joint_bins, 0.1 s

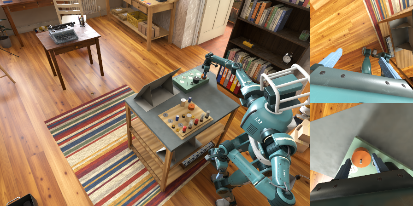R joints 75 90 -89 40 -78 81 -43, 238 -783 91, 0 0 -100, 15 99 0, 63. L joints 112 67 -102 123 -78 93 -124, 367 270 208, 0 1 -100, 0 -100 -1, 110. Torso joints 355. Base. Camera 770 847 1282, -3 -71 -70, -100 -1 5

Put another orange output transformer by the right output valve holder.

133 135 137 146 117 137 142 145 128 128 128 128 128 128 128 255 128 128 128 128
